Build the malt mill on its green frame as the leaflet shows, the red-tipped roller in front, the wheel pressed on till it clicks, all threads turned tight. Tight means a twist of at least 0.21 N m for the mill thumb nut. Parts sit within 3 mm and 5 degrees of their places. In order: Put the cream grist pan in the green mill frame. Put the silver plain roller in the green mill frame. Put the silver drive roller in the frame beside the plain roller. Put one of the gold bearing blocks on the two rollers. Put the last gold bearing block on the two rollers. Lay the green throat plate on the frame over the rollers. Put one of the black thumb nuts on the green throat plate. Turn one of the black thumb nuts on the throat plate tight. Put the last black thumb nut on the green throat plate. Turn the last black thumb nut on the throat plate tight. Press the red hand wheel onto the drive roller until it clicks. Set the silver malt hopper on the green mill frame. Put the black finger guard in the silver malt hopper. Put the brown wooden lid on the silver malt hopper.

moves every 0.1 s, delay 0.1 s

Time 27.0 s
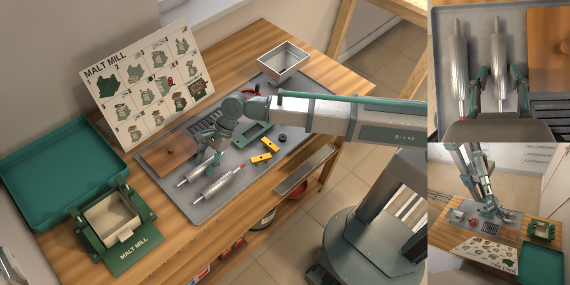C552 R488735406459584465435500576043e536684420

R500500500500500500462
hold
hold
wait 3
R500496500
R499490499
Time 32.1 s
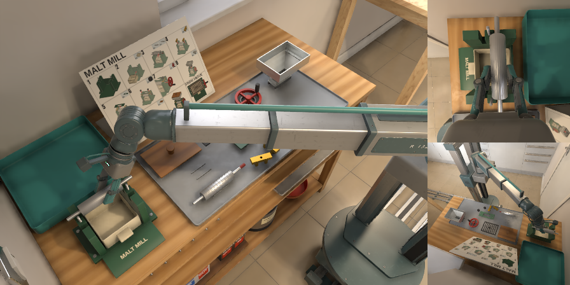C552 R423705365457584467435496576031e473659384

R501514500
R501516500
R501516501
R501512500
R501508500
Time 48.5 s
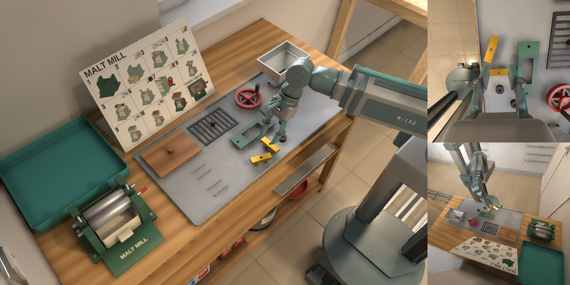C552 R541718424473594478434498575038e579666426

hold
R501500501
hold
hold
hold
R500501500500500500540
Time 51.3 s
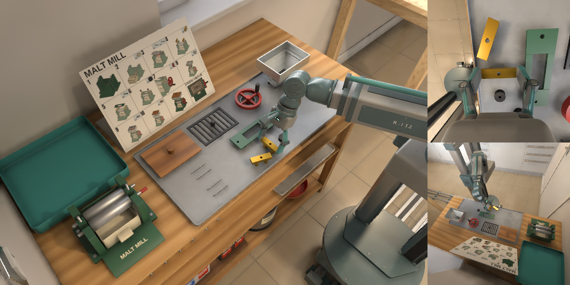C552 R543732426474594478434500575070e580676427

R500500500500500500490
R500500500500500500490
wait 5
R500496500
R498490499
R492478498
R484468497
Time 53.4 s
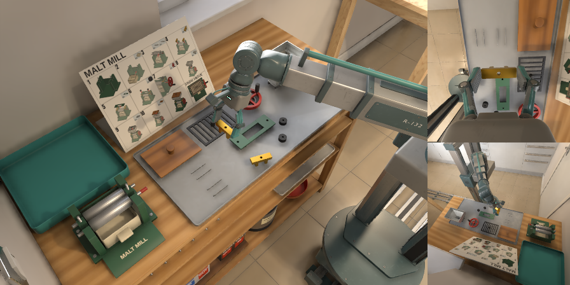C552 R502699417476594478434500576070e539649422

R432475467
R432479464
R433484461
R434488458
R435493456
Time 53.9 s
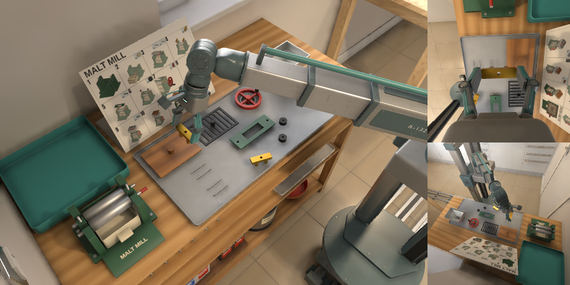C552 R473689404476594478434501576070e512640412

R436497453500500501500
R438501450
R440503447
R442506446
R444507445
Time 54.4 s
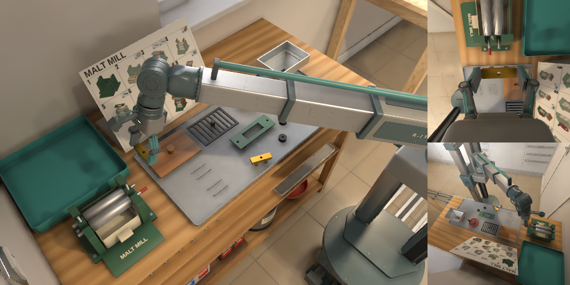C552 R447688384475594478434500575070e485638395

R445509444
R447510443499500501500
R451511446
R457510452
R468507464
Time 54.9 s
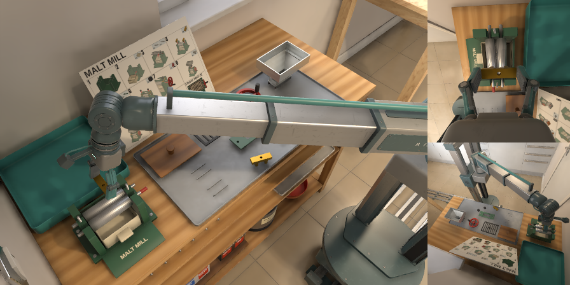C552 R424692362475594478435500576070e463642375

R479504476
R489502487
hold
hold
R500500500
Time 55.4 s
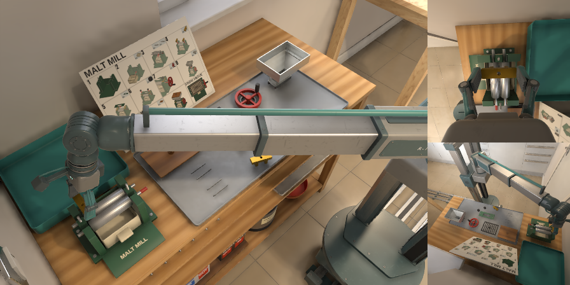C552 R414694351474594478435500576070e454643366

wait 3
R498500499
R496502497
R492505493
R490507490
R490509490
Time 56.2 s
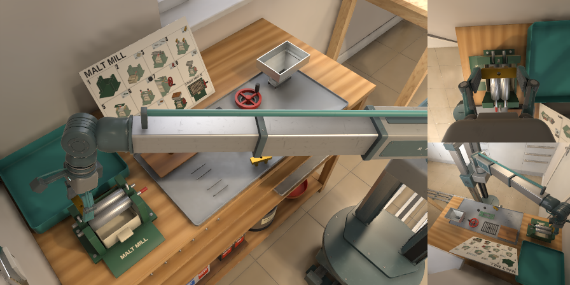C552 R413695350474594478435500576070e452644365

R491510492
R495509495
R497509497
R499511499
R500514500
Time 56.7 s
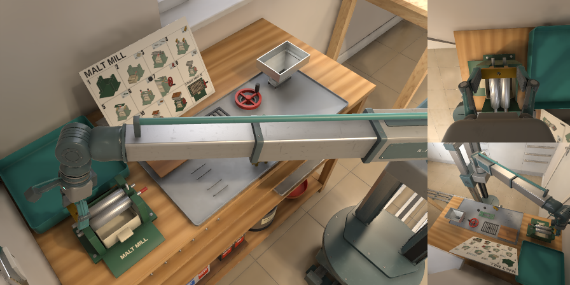C552 R410699347474594478435500576070e449648363

R500516500
R501517500
R501514500
R501509500
R500504500
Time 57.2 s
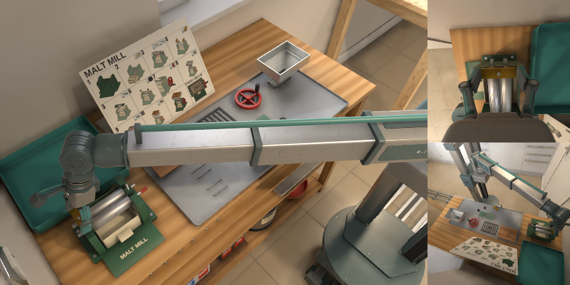C552 R410705347474594478435500576070e449654363

hold
hold
R500501500500500500514
hold
hold
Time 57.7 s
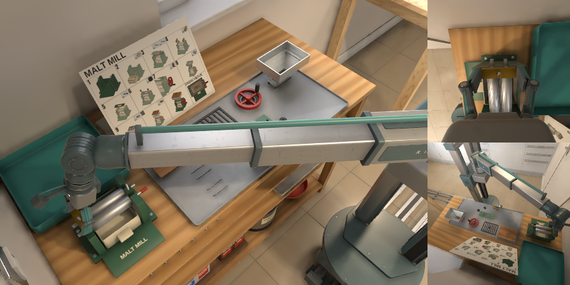C552 R410706347474594478435500576071e449654363

hold
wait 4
R501497501
R503493502501498500500
R510487506503493501500
R518483511507486503500
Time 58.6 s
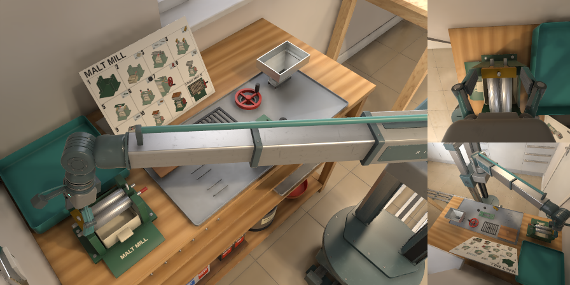C552 R410706347474594478434500575084e450654363

R531486518513475505500
R541492523518465506500
R549500527523456506500
R553505529525451505500
R555507530526448504500
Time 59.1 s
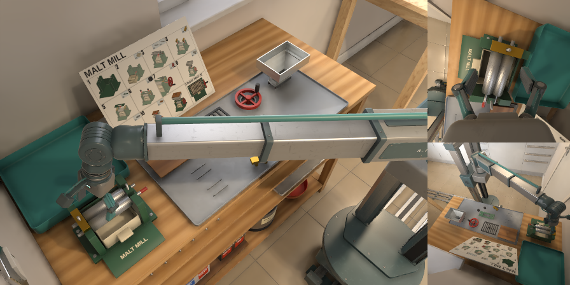C552 R423701354475596486412483545084e462649365

R556508530527447502500
R556509530527447500500
R556509530527447498500
R556509530527447496500
R556508530526447494500
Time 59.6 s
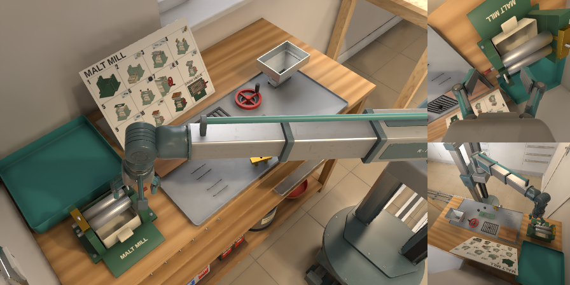C552 R446704367476597505409479466084e485652366

R556509530526447491500
R555509530526447489500
R555509530527448487500
R555508530526448486500
R555508530526449484500
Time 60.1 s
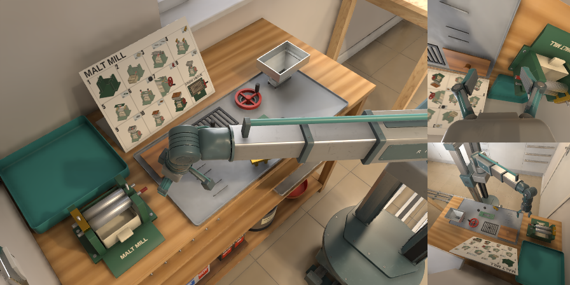C552 R469708379477595523458512410084e507656369

R555508530526449482500
R555508530526450480500
R555508530526451478500
R555508530526452476500
R555508530525453475500
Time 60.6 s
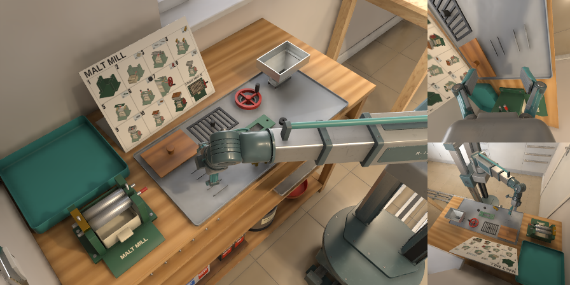C552 R492711391477589540533546418084e530662371

R555508529525453473500
R555507529525454471500
R555508529526455469500
R554507529525457468500
R551507527523461469500
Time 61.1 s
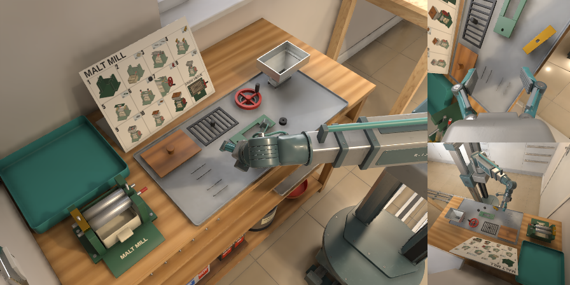C552 R515715403478580556589540478084e553669374

R545506524521466472500
R534505518516474478500
R522503512511483485500
R511502506506491492500
R505501503
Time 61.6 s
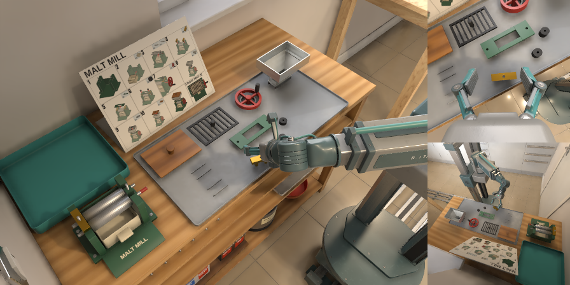C552 R533717412478571566596504528084e570675377

hold
hold
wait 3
R500503500
R500508500
R500517500
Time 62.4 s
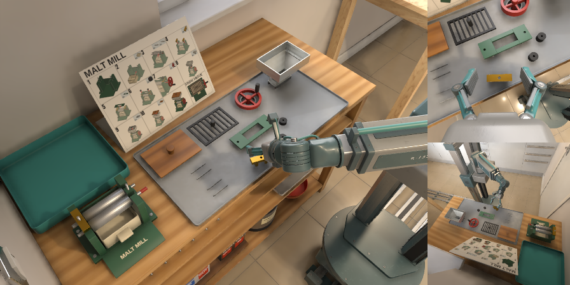C552 R534718413478571567595500531084e571676377

R500525500
R500529500
R500530500
R500523500
R500516500
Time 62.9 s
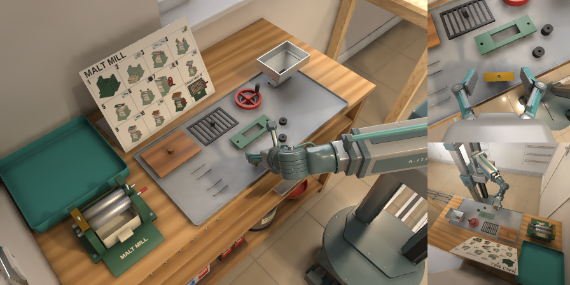C552 R534727413478570567595500531084e571683377

R500508500
hold
hold
hold
R500500500500500499460
R500500500500500499460
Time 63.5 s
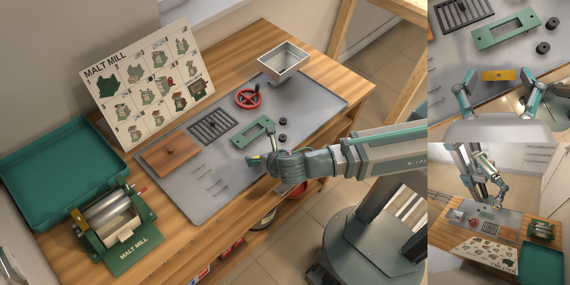C552 R534731413478571567595500531084e571687377

R500500500500500500460
R500500500500500500460
R500500500500500500460
R500500500500500500490
R500500500500500500490
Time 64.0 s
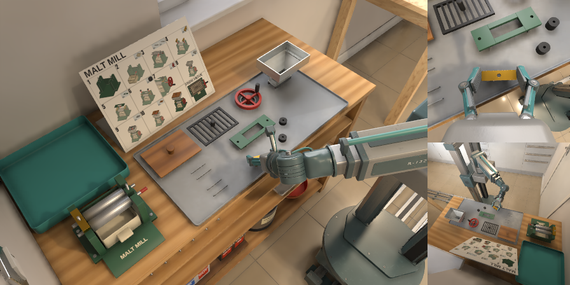C552 R534731413478571567595500531070e571687377

R500500500500500500490
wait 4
R499496500
R498491499499501501500
R494482498496504504500
R489475495492510509500
R480473492486519516500
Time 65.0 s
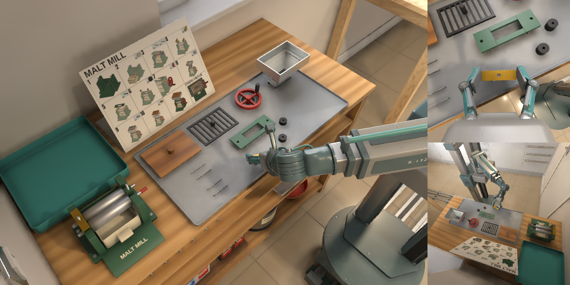C552 R533728412478572566596503529070e570684377

R472474488480528523500
R465479485475536528500
R461483483472541530500
R459486483470544529500
R459487483470545528500
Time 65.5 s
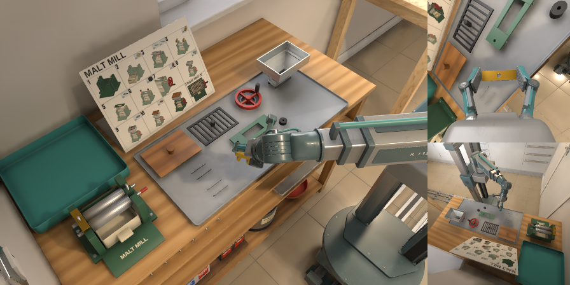C552 R520719407478583552590538479070e559672379

R459487483469546526500
R459487482469547524500
R458487482468548521500
R458487482468549519500
R458486482467550517500
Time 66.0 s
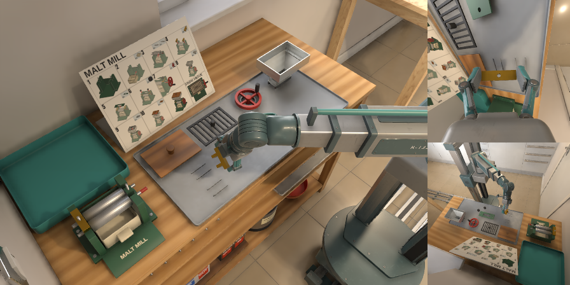C552 R503713400473592529538538415070e544663383

R458486482467550515500
R458486482466550512500
R458486482466550510500
R459487482465551507500
R459486482465551505500
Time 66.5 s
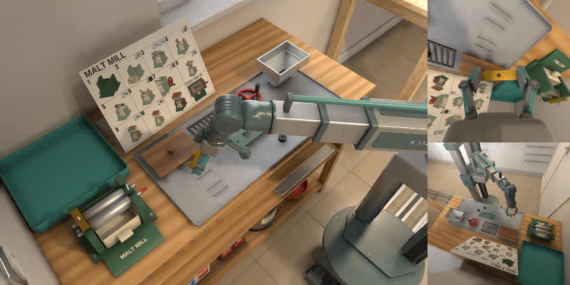C552 R485708393467594505465493406070e530657389

R459486483464550503500
R458486483464549501500
R458486482463549499500
R458486482462549497500
R458485482461548495500
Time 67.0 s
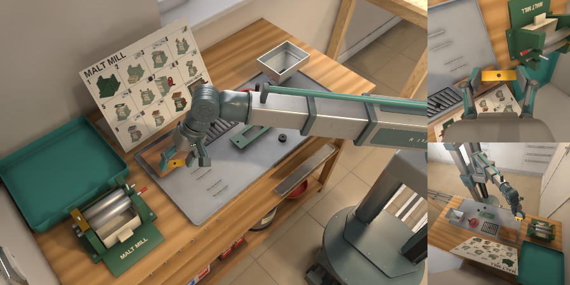C552 R468702385460590483417457466070e517654393

R458485483460547493500
R458485483459545491500
R459486483459544489500
R462487484461540488500
R466488486464535488500
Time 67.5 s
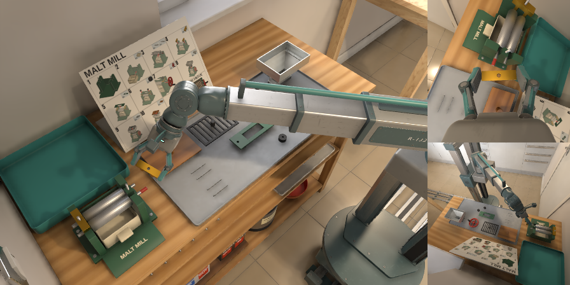C552 R450697378451579463417471547070e504654398

R475491489473525490500
R483494493482517494500
R491497496490509497500
R496498498
hold
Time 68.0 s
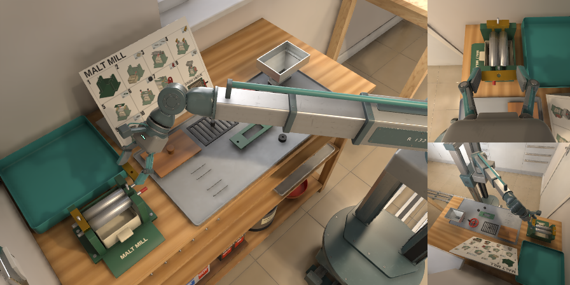C552 R441694375446571454434499575070e497655399

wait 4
R499500499
R496502497
R492505493500500499500
R489507490
R489509490
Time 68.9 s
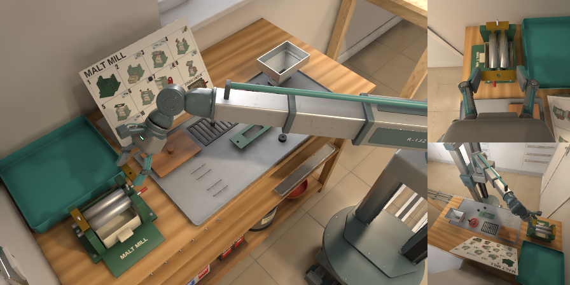C552 R440694374446571454434500575070e495656398

R491509492
R495509496
R498509498
R500512499
R500514500
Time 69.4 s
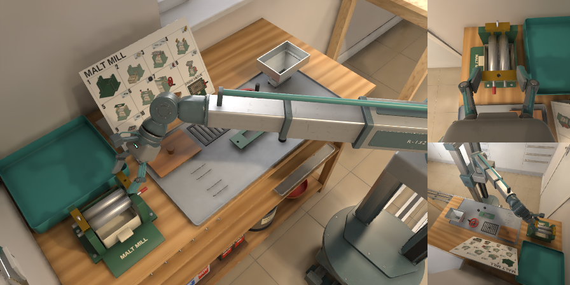C552 R437698371447571454434500575070e492659396

R500517500
R500517500
R501513500
R501509500
R500505500
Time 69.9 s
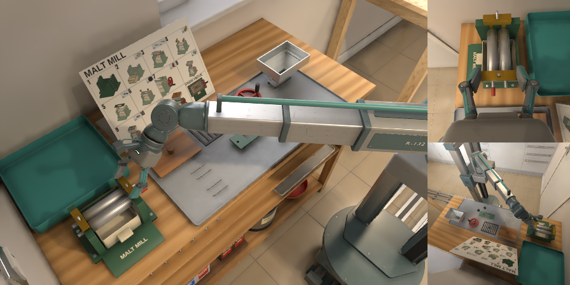C552 R437705371447571454434500575070e492665396

hold
hold
hold
R500501500500500500514
hold
hold
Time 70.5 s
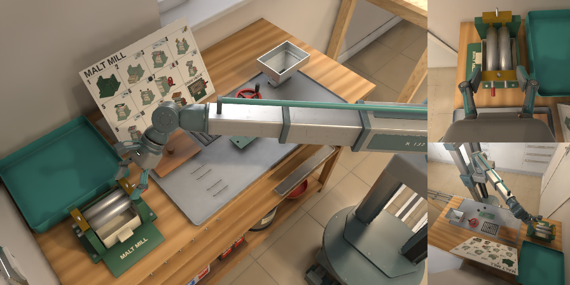C552 R437706371447571454434500575070e492666396

hold
hold
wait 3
R502496501
R504492504
R513487511
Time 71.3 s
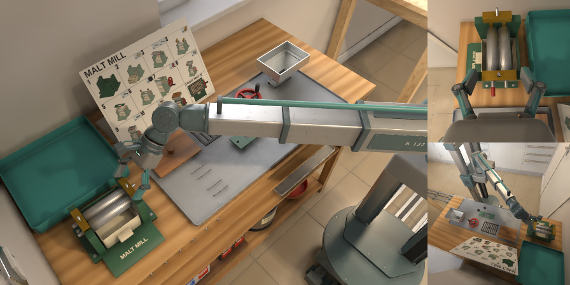C552 R437705371447571454434500575084e492666396

R523486519
R538491530
R550498540
R559506547
R563511551
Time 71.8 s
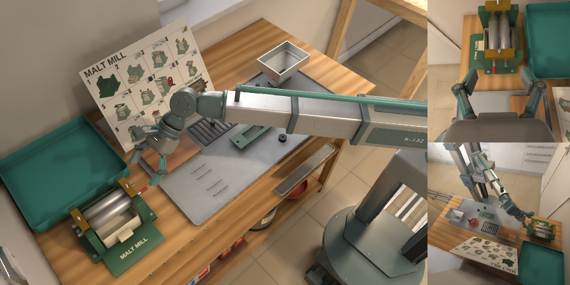C552 R450702381447571454434500575084e503663403

R565515551
R566516552
R566516552
R566516552
R565516552
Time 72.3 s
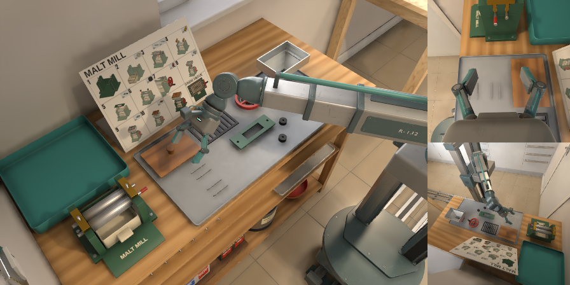C552 R478708403446571454434500575084e529668421

R565516552
R565516552
R566516551
R566516551
R565516551
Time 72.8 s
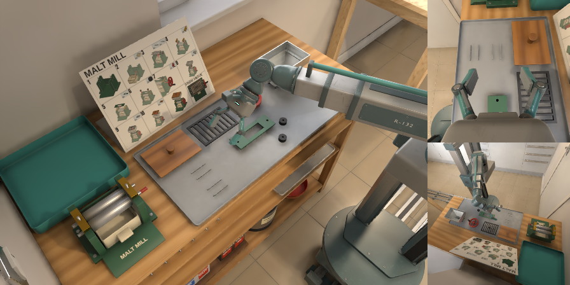C552 R505714424446570454434500575084e555673437

R560515548
R554514543
R540510532
R526507522
R513504511
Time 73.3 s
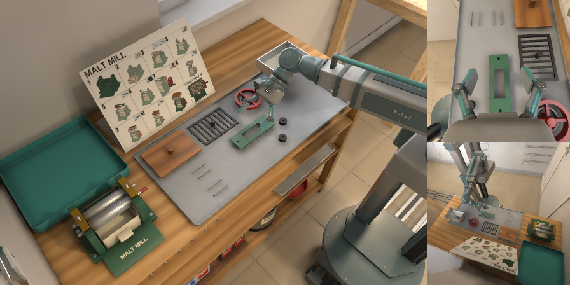C552 R528720441446570453434500575084e577678452

R506502506
hold
hold
hold
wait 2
R500503500500500500486
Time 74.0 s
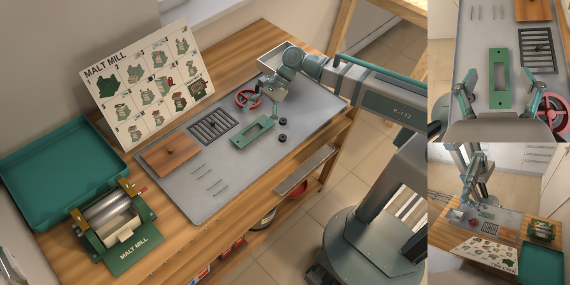C552 R530720443447571454434500575084e580678454

R500508500
R500517500
R500525500
R500530500
R500530500
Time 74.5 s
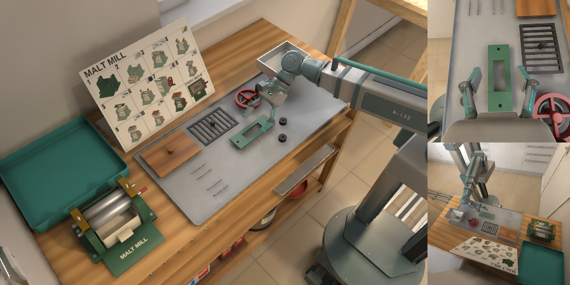C552 R530726443447571454434500575070e580682454

R500523501
R500516501
hold
hold
hold
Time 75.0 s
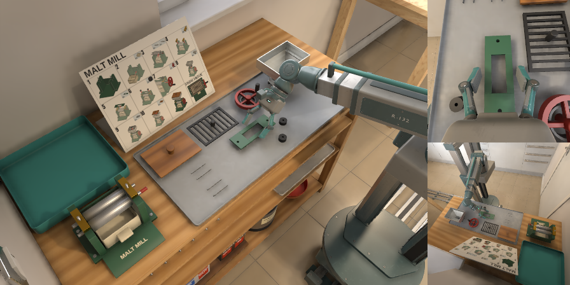C552 R530734443447571454434500575070e580689454

hold
R500500500500500500460
R500500500500500500460
R500500500500500500460
R500500500500500500460
R500500500500500500490
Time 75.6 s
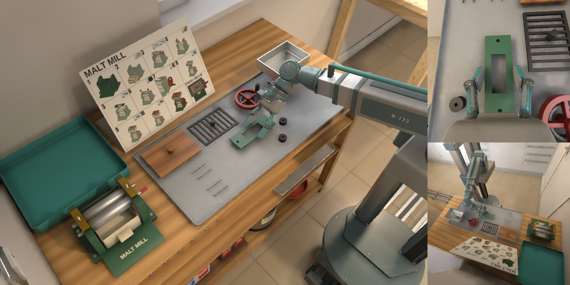C552 R530734443447571454434500575057e580690454

R500500500500500500490
R500500500500500500490
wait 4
R499496499
R498491498
R492481494
R485472488
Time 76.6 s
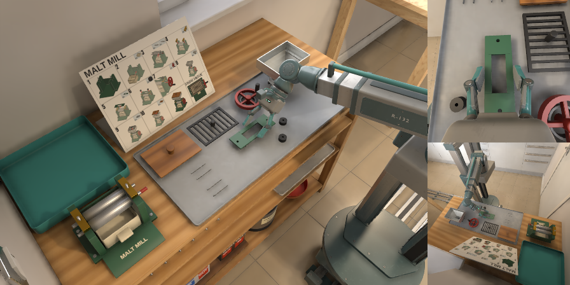C552 R530733443447571454434500575057e580689454

R472466477
R461465468500500500500
R451468460
R446472456500500500500
R443474454500500500500
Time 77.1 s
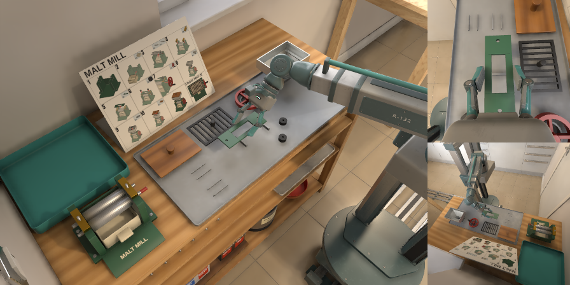C552 R518721434447572454434500575057e569678447

R442475453
R441474453500500500500
R442474453
R442474453500500500500
R442476453
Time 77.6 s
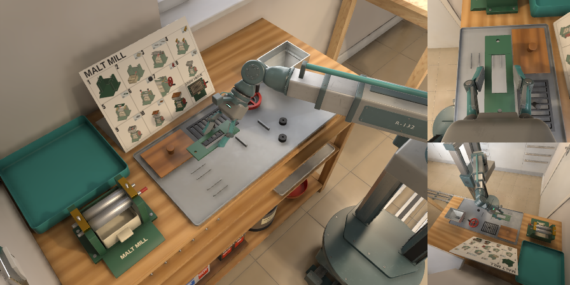C552 R494710415448572454434500575057e547669432

R441477452500500500500
R441478452
R440479452
R440481452500500500500
R440485452
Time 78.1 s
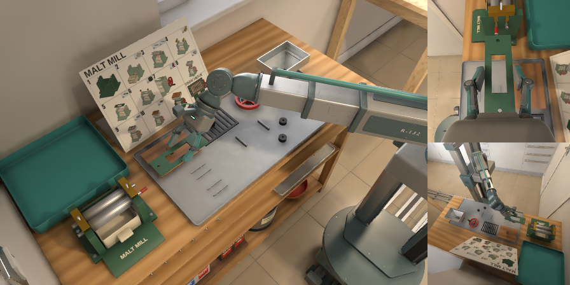C552 R469701396448573455434500575057e523661416

R440487451
R440490451499500501500
R440492451499500502500
R443496454499500502500
R449499459499500502500
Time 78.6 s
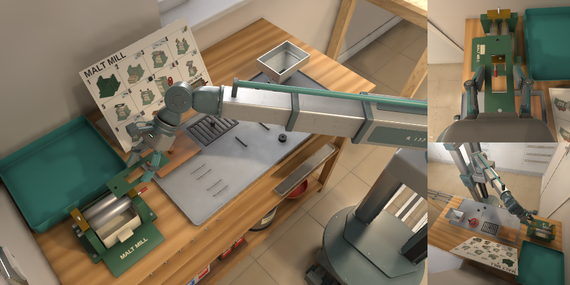C552 R444696376448572454434500575057e498656400

R462500469
R476500479499500501500
R488500490499500501500
R495500496
hold
